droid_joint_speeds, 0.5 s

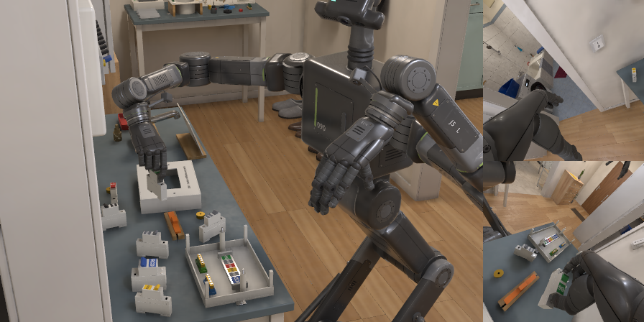R joints 83 55 -78 87 117 -76 -65, 469 -238 190, 1 0 -100, -5 100 0, 25, tips 15 19 124, 16 73 125, 6 45 63, -10 43 56, -22 42 51. L joints 96 75 -46 97 83 -104 19, 409 444 447, 0 0 -100, -100 0 0, 96, tips 15 12 123, 21 -106 124, 4 -106 125, -13 -107 122, -28 -104 102. Torso joints 315. Base. Camera 1054 1177 991, -46 -77 -45, -86 51 1

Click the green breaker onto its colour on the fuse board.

[0.08, -0.70, -0.03, 0.01, 0.09, -0.50, -0.56, 0.89, 0.000, 0.000, 0.000, 0.000, 0.000, 0.000, 0.000, 0.000, 0.000, 0.000, 0.000, 0.000, 0.000, 0.000, 0.000, 0.01, 0.00, 0.00, 0.00, 0.00, -0.01, 0.00, 0.00, 0.000, 0.000, 0.000, 0.000, 0.000, 0.000, 0.000, 0.000, 0.000, 0.000, 0.000, 0.000, 0.000, 0.000, 0.000, -0.002, 0.000, 0.000, 0.000]
